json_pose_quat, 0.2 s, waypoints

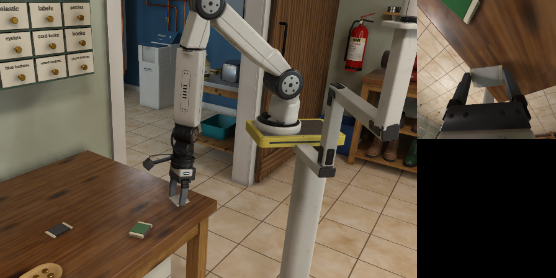R 416 66 838, 13 14 -98, 31 -95 -9, 59. Camera 529 1030 1401, -19 -91 -37, -98 18 5
{"arm": {"position": [0.416, 0.066, 0.838], "rotation": [0.057, -0.984, -0.154, -0.073], "gripper": 0.059}}

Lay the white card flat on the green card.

{"arm": {"position": [0.458, 0.095, 0.842], "rotation": [0.006, -0.997, -0.005, -0.076], "gripper": 0.050}}
